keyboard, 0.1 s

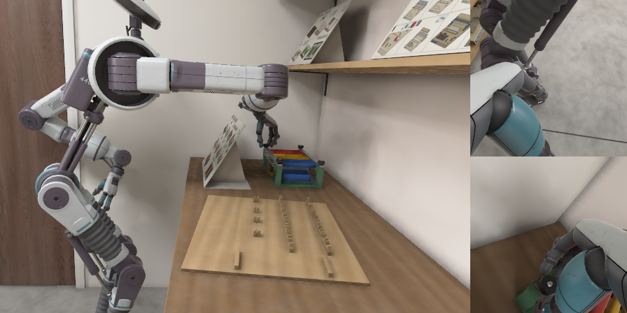R 177 337 1771, 1 100 -1, 83 0 56, 36, tips 21 30 153, 34 86 154, 9 86 154. L -646 661 1653, -62 78 8, -40 -40 83, 119, tips 21 14 152, 30 -130 154, 6 -130 154. Base. Camera 1280, 1 23 97, 100 -6 0

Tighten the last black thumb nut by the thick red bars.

R> q6 x1
